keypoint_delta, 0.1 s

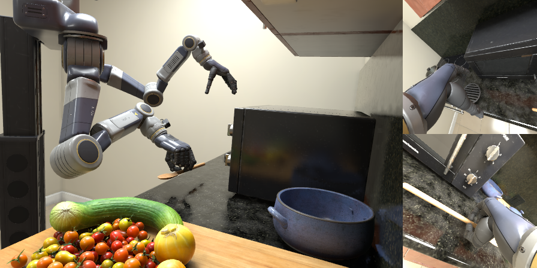R -42 266 893, 22 97 -10, 88 -24 -41, 1, tips 17 34 106, 19 56 108, 7 44 64, -10 41 57, -22 41 52. L 81 -5 1212, 10 98 -15, -99 8 -14, 96, tips 15 12 123, 21 -106 124, 4 -106 125, -13 -107 122, -28 -104 102. Camera 309, 1 15 99, 100 -6 0

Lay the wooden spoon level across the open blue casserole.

R504491495503498498495500502t501505497i501494497m500501499r500501499l500501499 L500500500500500500500500500
